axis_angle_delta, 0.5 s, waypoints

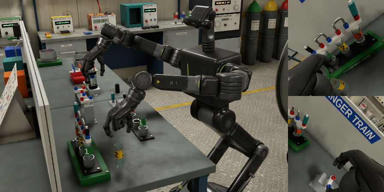R 553 -203 256, 0 0 -100, 100 0 0, 56, tips 15 11 124, 24 82 125, 6 82 125, -10 41 66, -21 39 59. L 626 179 137, 0 -1 -100, -98 18 0, 56, tips 15 -11 124, 24 -82 126, 6 -82 125, -10 -41 66, -22 -39 60. Base. Camera 1111 1178 706, -48 -80 -36, -85 52 -3

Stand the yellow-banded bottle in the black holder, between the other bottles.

right position: 0.1 0.0 0.0; rotation: -0.37 0.92 -0.09 0.1; gripper: 5.7; thumb: 0.0 -0.1 0.0; index: 0.0 0.0 0.0; middle: 0.0 0.0 0.0; ring: 0.0 0.0 0.0; little: 0.0 0.0 0.0
left position: 2.5 3.4 -1.2; rotation: 0.84 -0.54 -0.03 0.7; gripper: 5.7; thumb: 0.0 0.0 0.0; index: 0.0 0.0 0.0; middle: 0.0 0.0 0.0; little: 0.0 0.0 0.0
base: 0.0 0.0 0.0
